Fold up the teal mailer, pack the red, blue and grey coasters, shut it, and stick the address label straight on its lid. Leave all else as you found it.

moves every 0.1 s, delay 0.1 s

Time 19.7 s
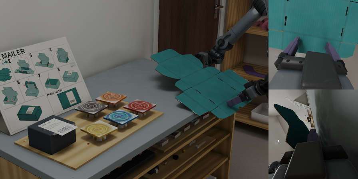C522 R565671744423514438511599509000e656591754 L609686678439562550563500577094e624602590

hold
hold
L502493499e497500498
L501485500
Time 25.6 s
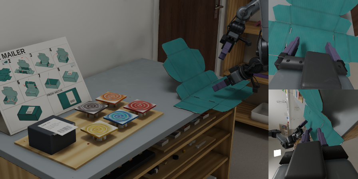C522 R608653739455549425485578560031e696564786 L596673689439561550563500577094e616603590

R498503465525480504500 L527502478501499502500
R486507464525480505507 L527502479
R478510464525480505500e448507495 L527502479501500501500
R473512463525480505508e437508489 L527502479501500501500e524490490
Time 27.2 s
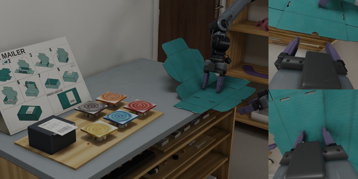C522 R587682699484597480422500562060e641576762 L619692671435556552562500578094e638598593

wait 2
L500500500
hold
L499498501
L496495502
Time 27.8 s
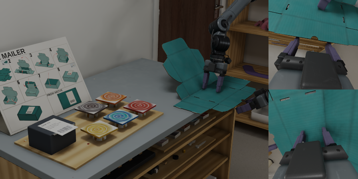C522 R587682699484597480422500562060e641576762 L617691672435556552562500578094e637599593

L496489502
L498480501
L498475501e493496484
L494474504
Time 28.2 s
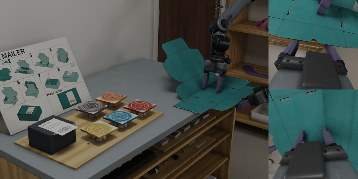C522 R587682699484597480422500562060e641576762 L616686673435556552562500578094e636598589

L490475508
L486478511500500500500
L482483513499500499500
L479488516498500497500
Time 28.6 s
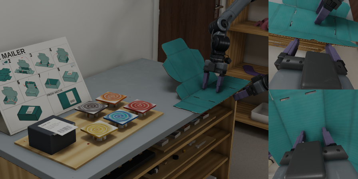C522 R587681699484597480422500562060e641576762 L613676676436557551563500578094e632597584

L477493517497500496500
L476497518497500496500
L476500518497500496500
L476501518497499496500e487508511
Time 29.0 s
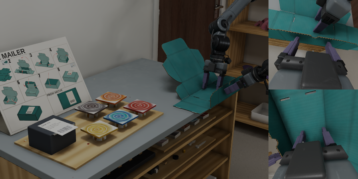C522 R587682699484597480422500562060e641576762 L603673683440564548563500578094e627599585

L487501509499500498500
L505500496502500502500
L520501484503500504500
L525502480504500505500
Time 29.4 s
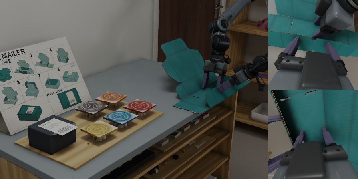C522 R587682699484597480422500562059e641576762 L600673686441565548562500578094e625600586

L524505480504500506500
L524509482503500505500
L516508479501501497482
L503503471497503485500
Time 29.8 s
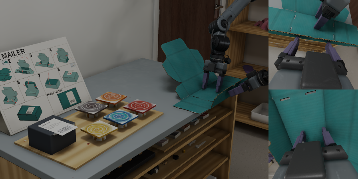C522 R587682699484597480422500562059e641576762 L611675677436558551563500578094e631597584

L492499464494505477463e458482450
L491498464493506474500e447478450
L489499468493506473461
L486500472494506474500
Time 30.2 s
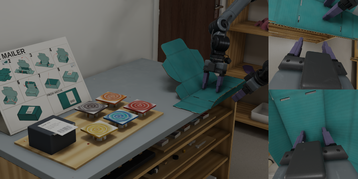C522 R587682699484597480422500562059e641576762 L609675664459577549565487575062e616590565

L482501476494506475471e427471477
L481503477493506476500e419471490
L480503477493506476477e420471502
L479504475493505475500e433473509
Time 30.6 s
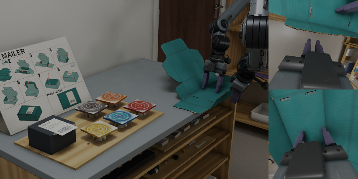C522 R587682699484597480422500562059e641576762 L602676653495590543564470571019e585578556

L479503475493505476500
L487501483495503484500
hold
hold
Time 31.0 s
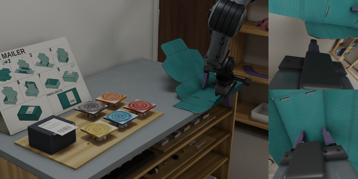C522 R587682699484597480422500562059e641576762 L594676644526591534557458571000e565569559

hold
L493500501
L486498502
L479494505
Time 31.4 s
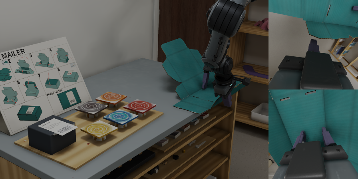C522 R587682699484597480422500562059e641576762 L592676644526591534556458571000e564569560

L475490509
L480488517
L486487526
L494489532
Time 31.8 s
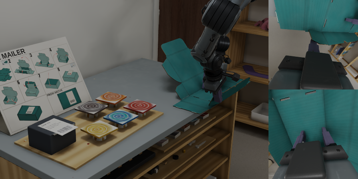C522 R587682699484597480422500562059e641576762 L584673649526591533556458571000e561569562

L499493535
L502497535
L505500533
L515504524
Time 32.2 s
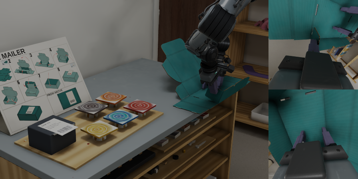C522 R587682699484597480422500562059e641576762 L583669663526591533557458571000e560577570

L522507513
L505502498
L482495484
L481495470
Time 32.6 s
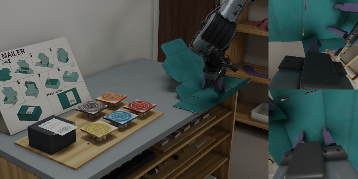C522 R587682699484597480422500562059e641576762 L586670668526591533556458571000e561580573

L492499462500500499500
L481501471506500495500
L461500486511500491500
L451500499511500491500
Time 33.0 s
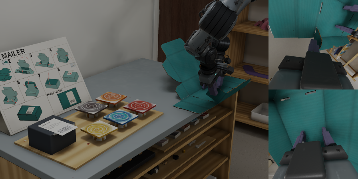C522 R587682699484597480422500562059e641576762 L577670656531587538554451568000e558570565

L451501510509500493500
L453503519506500496500
L454504523504500497500e485513530
L455504525504500497500
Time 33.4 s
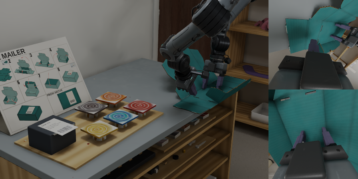C522 R587682699484597480422500562059e641576762 L556670662539579548549438561000e553573574

L455505525503500498500
L461511526502500498500
L469516529502500499500
L494518531
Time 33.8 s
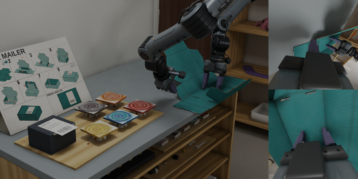C522 R587682699484597480422500562059e641576762 L539673672541575552547434559000e548578588

L518516528
L524505509
L518492490498500501500
L515485484495500504500
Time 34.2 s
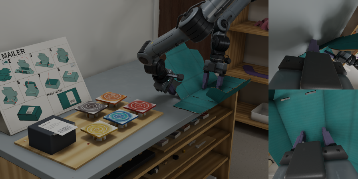C522 R587682699484597480422500562059e641576762 L542678683542574553546433558000e549583598

L520483491492500506500
L523484499491500507500
L524486504490500507500
L526490506490500507500
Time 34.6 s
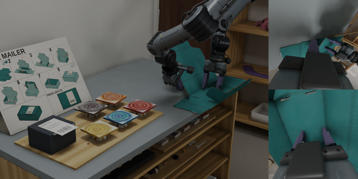C522 R587682699484597480422500562059e641576762 L550671678535583544552444564000e551580587

L528494507491500507500
L529499509494500504500
L526503513
L518507519
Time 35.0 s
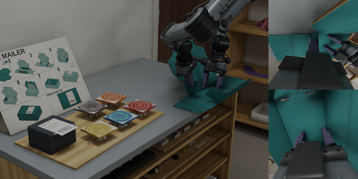C522 R587682699484597480422500562059e641576762 L563669682526591533557458571000e553583590

L508508521500500500500
L496500501
L485492477501500499500e492484480
L472495472504500497500
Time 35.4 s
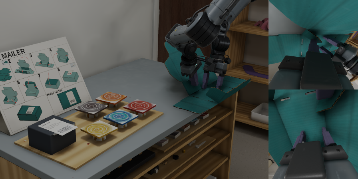C522 R587682699484597480422500562060e641576762 L566670687526591533557458571000e554585593

L467501484507500495500
L478502494506500496500
hold
hold
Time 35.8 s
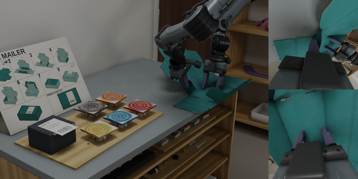C522 R587682699484597480422500562060e641576762 L554669679531586539554450568000e551580587

hold
L500500499
hold
hold
L501501499
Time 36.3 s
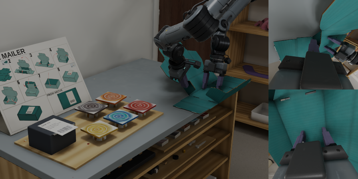C522 R587682699484597480422500562060e641576762 L554669679531586540554449567000e551579586

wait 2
L500500499
hold
L502501489501500499500
L506502472503500497500
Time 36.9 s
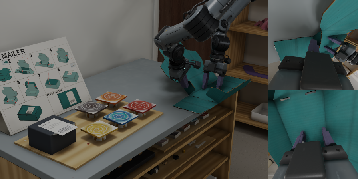C522 R587682699484597480422500562060e641576762 L554669679531586540554450567000e551579586

L509503458504500496500
L509503455504500496500
L509503456505500497500
L509503457505500497500
